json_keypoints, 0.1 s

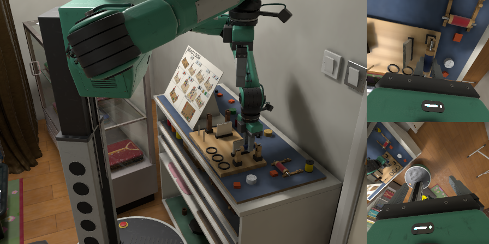R 467 -307 558, 0 0 -100, 0 -100 0, 110. L 514 67 106, 1 1 -100, 49 -87 0, 21. Base. Camera 460 -1191 911, -13 86 -49, 99 14 -2
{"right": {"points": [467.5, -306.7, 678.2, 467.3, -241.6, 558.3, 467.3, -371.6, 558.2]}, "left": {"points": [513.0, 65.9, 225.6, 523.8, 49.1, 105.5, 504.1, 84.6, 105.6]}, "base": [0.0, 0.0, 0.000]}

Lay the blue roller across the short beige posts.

{"right": {"points": [467.3, -306.5, 678.5, 467.2, -241.6, 558.5, 467.2, -371.6, 558.6]}, "left": {"points": [513.3, 65.8, 220.4, 522.0, 53.0, 100.3, 506.5, 80.7, 100.4]}}
